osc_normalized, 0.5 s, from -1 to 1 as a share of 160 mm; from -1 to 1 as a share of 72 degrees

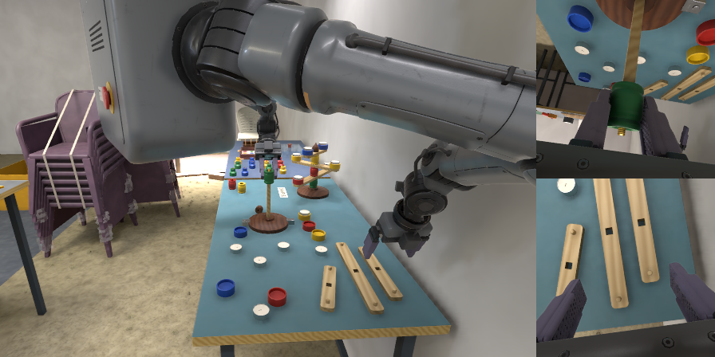R 429 -228 942, 22 39 -89, 87 -50 0, 94. L 428 267 992, -36 -61 -70, 86 -51 0, 35. Base. Camera -167 -584 1336, 54 78 -33, 82 -57 1

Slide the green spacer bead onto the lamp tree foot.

[0.000, 0.000, 0.000, 0.000, 0.000, 0.000, -1.00, 0.000, 0.001, -0.438, 0.000, 0.000, 0.000, 0.58, 0.000, 0.000, 0.000]
